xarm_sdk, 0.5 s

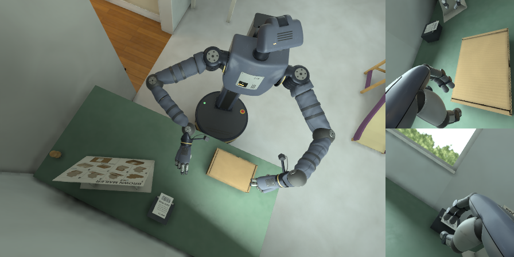R 645 -232 944, 59 10 -80, 80 -4 59, 22, tips 15 29 123, 23 66 125, 6 66 125, -10 40 65, -21 39 59. L 616 160 973, -4 7 -100, -44 89 8, 40, tips 15 -19 124, 24 -75 125, 6 -74 125, -10 -40 66, -21 -39 59. Base. Camera 719 -231 1981, -29 -1 -96, -22 97 5
right.set_servo_cartesian([645.4, -231.7, 944.1, 143.3, -5.9, 91.9])
right.set_gripper_position(192)
right.move_thumb(15.3, 29.3, 123.4)
right.move_index(23.4, 65.6, 125.2)
right.move_middle(6.1, 66.4, 124.9)
right.move_ring(-9.7, 40.0, 65.2)
right.move_little(-21.3, 39.3, 59.0)
left.set_servo_cartesian([616.5, 160.1, 972.6, 175.2, 0.0, -153.7])
left.set_gripper_position(354)
left.move_thumb(15.1, -19.4, 124.1)
left.move_index(23.6, -74.7, 125.3)
left.move_middle(6.3, -74.0, 125.0)
left.move_ring(-10.1, -40.2, 66.2)
left.move_little(-20.9, -39.1, 59.5)
base.move(0.0, 0.0, 0.0)

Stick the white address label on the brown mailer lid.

right.set_servo_cartesian([660.0, -257.2, 945.9, 126.0, -0.8, 82.9])
right.set_gripper_position(233)
right.move_thumb(14.9, 25.9, 124.3)
right.move_index(23.2, 66.9, 125.8)
right.move_middle(6.1, 67.7, 125.6)
right.move_ring(-9.8, 40.0, 65.8)
right.move_little(-21.0, 39.3, 59.7)
left.set_servo_cartesian([616.4, 160.1, 972.6, 175.2, 0.0, -153.6])
left.set_gripper_position(356)
left.move_thumb(15.2, -18.9, 124.3)
left.move_index(23.7, -74.5, 125.7)
left.move_middle(6.3, -74.2, 125.0)
left.move_ring(-10.1, -40.1, 66.6)
left.move_little(-20.6, -39.2, 59.5)
